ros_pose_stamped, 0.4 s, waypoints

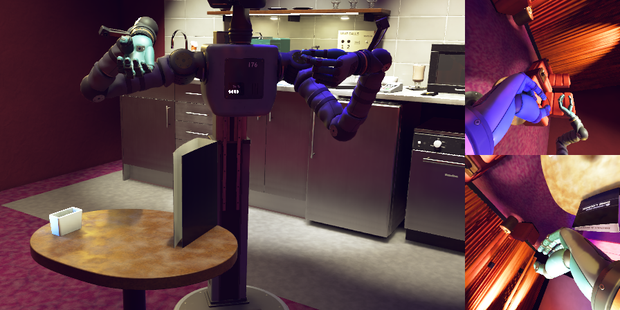R 455 -360 432, 95 -19 24, 23 -7 -97, 25, tips 15 26 124, 21 65 125, 4 67 125, -12 66 122, -28 68 109. L 459 66 427, -28 -94 17, -88 33 35, 5, tips 15 -30 123, 16 -58 124, 6 -43 73, -10 -40 66, -21 -39 59. Camera 1589 -357 466, -95 21 -23, 21 98 2
right_pose: {position: {x: 0.4546, y: -0.3598, z: 0.4319}, orientation: {x: -0.394, y: 0.472, z: -0.615, w: 0.494}}
right_gripper: {position: 0.0249}
right_thumb: {thumb_x: 0.0152, thumb_y: 0.0259, thumb_z: 0.1241}
right_index: {index_x: 0.0210, index_y: 0.0650, index_z: 0.1253}
right_middle: {middle_x: 0.0040, middle_y: 0.0668, middle_z: 0.1253}
right_ring: {ring_x: -0.0125, ring_y: 0.0659, ring_z: 0.1218}
right_little: {little_x: -0.0277, little_y: 0.0684, little_z: 0.1092}
left_pose: {position: {x: 0.4588, y: 0.0657, z: 0.4273}, orientation: {x: 0.471, y: -0.439, z: 0.339, w: 0.686}}
left_gripper: {position: 0.0054}
left_thumb: {thumb_x: 0.0154, thumb_y: -0.0301, thumb_z: 0.1231}
left_index: {index_x: 0.0160, index_y: -0.0577, index_z: 0.1238}
left_middle: {middle_x: 0.0061, middle_y: -0.0434, middle_z: 0.0735}
left_ring: {ring_x: -0.0098, ring_y: -0.0404, ring_z: 0.0656}
left_little: {little_x: -0.0213, little_y: -0.0389, little_z: 0.0594}

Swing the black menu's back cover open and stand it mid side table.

right_pose: {position: {x: 0.4589, y: -0.3402, z: 0.3919}, orientation: {x: -0.270, y: 0.608, z: -0.533, w: 0.523}}
right_gripper: {position: 0.0086}
right_thumb: {thumb_x: 0.0155, thumb_y: 0.0312, thumb_z: 0.1236}
right_index: {index_x: 0.0210, index_y: 0.0618, index_z: 0.1251}
right_middle: {middle_x: 0.0041, middle_y: 0.0628, middle_z: 0.1245}
right_ring: {ring_x: -0.0125, ring_y: 0.0653, ring_z: 0.1218}
right_little: {little_x: -0.0276, little_y: 0.0675, little_z: 0.1092}
left_pose: {position: {x: 0.4634, y: 0.0391, z: 0.4273}, orientation: {x: 0.445, y: -0.467, z: 0.308, w: 0.700}}
left_gripper: {position: 0.0084}
left_thumb: {thumb_x: 0.0147, thumb_y: -0.0302, thumb_z: 0.1240}
left_index: {index_x: 0.0148, index_y: -0.0641, index_z: 0.1256}
left_middle: {middle_x: 0.0061, middle_y: -0.0436, middle_z: 0.0746}
left_ring: {ring_x: -0.0097, ring_y: -0.0402, ring_z: 0.0658}
left_little: {little_x: -0.0209, little_y: -0.0391, little_z: 0.0598}
